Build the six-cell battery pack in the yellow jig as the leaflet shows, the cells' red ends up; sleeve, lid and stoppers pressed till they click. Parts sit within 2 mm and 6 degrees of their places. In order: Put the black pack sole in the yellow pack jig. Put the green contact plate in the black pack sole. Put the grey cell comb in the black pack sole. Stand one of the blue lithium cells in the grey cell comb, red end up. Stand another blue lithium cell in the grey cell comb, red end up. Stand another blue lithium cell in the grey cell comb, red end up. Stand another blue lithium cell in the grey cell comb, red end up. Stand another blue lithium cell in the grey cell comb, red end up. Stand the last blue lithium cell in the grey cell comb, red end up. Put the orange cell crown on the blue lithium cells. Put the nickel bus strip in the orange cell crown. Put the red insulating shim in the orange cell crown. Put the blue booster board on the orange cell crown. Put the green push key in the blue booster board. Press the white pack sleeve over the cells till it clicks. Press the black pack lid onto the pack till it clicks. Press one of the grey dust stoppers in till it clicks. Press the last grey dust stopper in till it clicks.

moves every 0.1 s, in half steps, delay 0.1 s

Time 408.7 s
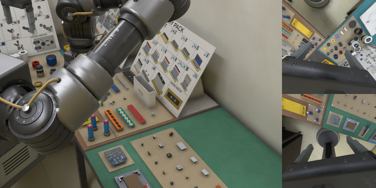C534 R459653479500600500585500447110e512568452 L387639573500600500415500553110e333560543

hold
R500496500 L500496500
R500488500e500488500 L500488500e500488500
R500476500e500476500 L500476500e500476500
R500464500e500462500 L502462499e500462500
R499454498e499454498 L499452498e500456500
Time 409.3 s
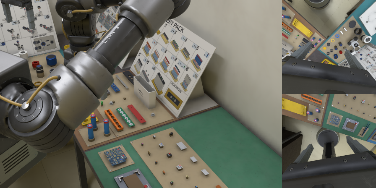C534 R459649479500600500585500447110e512564452 L387636574500600500415500553110e333556543

R499442498e499448496 L499442498e500448497
R499446498e500450497 L500446500e500450497
R500448500e500452497 L500450500e502452499
R500458500e500458500 L500458500e501458502
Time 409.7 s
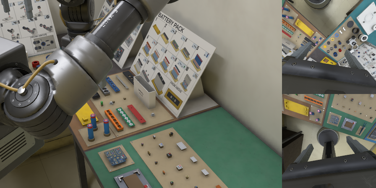C534 R459639479500600500585500447110e512554451 L387625573500600500416500553110e333546542

R500456500e500456500 L500456500e500456500
R500456500e500456500 L500456500e500456500
R500458500e500456500 L500458500e500456500
R500456500e500456500 L502456499e500456500
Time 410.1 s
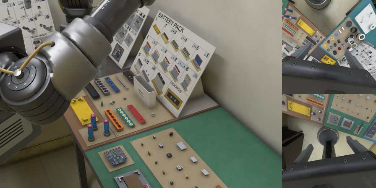C534 R459630479500600500585500447110e512545451 L387616573500600500415500553110e333537542

R500458500e501458502 L502458499e500458500
R500456500e500458500 L500456500e500458500
R500460500e501460502 L500460500e498460501
R500458500e500458500 L500458500e500458500
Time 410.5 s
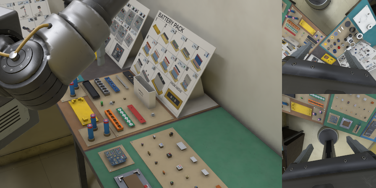C534 R459621479500600500585500447110e512536451 L387608573500600500416500553110e333529542

R499460498e500458500 L499458498e500458500
R500458497e500458500 L499458498e500458500
R500458497e501458502 L500458500e498458501
R500458500e501456502 L500458500e500456503
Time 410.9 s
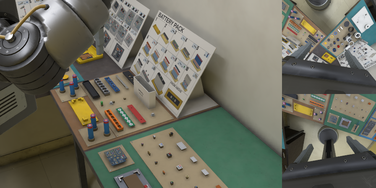C534 R459613479500600500585500447110e512528451 L387600573500600500415500553110e333520542

R500464500e501460504 L500462500e500458503
R500472500e501470504 L500472500e500466503
R500486500e500484503 L500486500e500482503
hold
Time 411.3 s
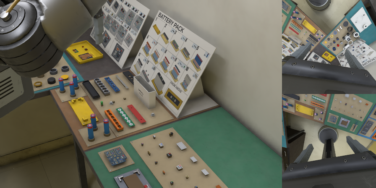C534 R459606479500600500585500447110e512522452 L387593573500600500415500553110e333514543

hold
hold
hold
B500500499
B501500493
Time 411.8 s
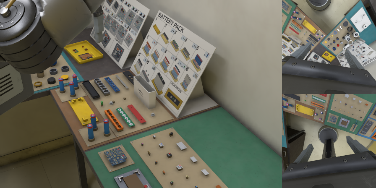C534 R459606479500600500585500447110e512522452 L387593573500600500415500553110e333514543

B501500483
B502500472
L506500498 B503500462
R505500497 B504500453
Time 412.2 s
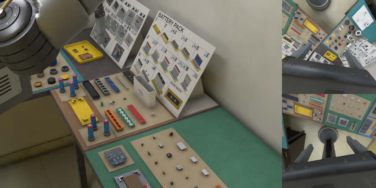C534 R462606476500600500581500442110e515522443 L396593574500600500419500558110e343514547

B504500443
L503498498 B505500436
B506500431
R500498497 L502498499 B506500426
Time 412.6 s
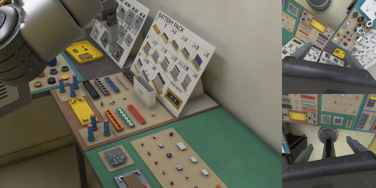C534 R473606463500600500570500429110e519522421 L425593571500600500430500571110e370514554

B506500422
L502500499 B506499418
R500500497 B507499418
R500500497 B507499419
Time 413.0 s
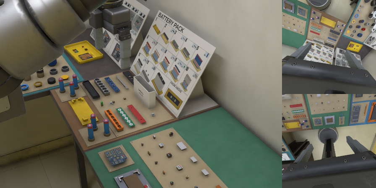C534 R484606444500600500551500414110e519522391 L462593560500600500449500586110e405514557

B506500422
B506500426
B506500430
L496498501 B505500436
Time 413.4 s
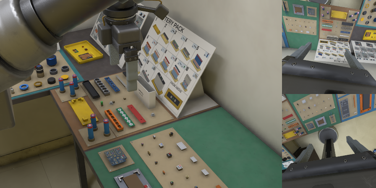C534 R490606422500600500531500405110e512522364 L495593541500600500469500595110e438514551

B504500445
B504500452
B503500462
R498500504 L498500504 B502500472
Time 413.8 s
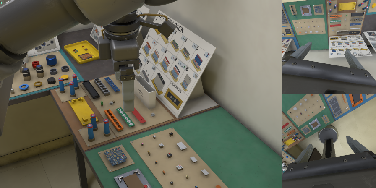C534 R491606407500600500515500401110e504522348 L515593523500600500485500599110e458514543

L496500505 B502500483
R499498506 L495500506 B501500493
hold
hold
